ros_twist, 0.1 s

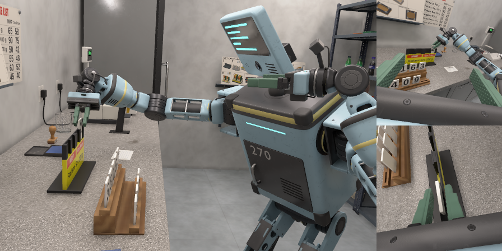R 640 -428 169, 37 65 -66, 87 -50 0, 20. L 381 150 381, 41 -91 -7, -91 -41 5, 110. Base. Camera 1037 735 439, -59 -78 -21, -81 59 7

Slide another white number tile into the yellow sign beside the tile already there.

right_twist: {linear: {x: 0.007, y: -0.005, z: 0.070}, angular: {x: 0.00, y: 0.00, z: 0.00}}
right_gripper: {position: 0.040}
left_twist: {linear: {x: 0.000, y: 0.000, z: 0.000}, angular: {x: 0.00, y: 0.00, z: 0.00}}
left_gripper: {position: 0.110}
cmd_vel: {linear: {x: 0.000, y: 0.000}, angular: {z: 0.00}}
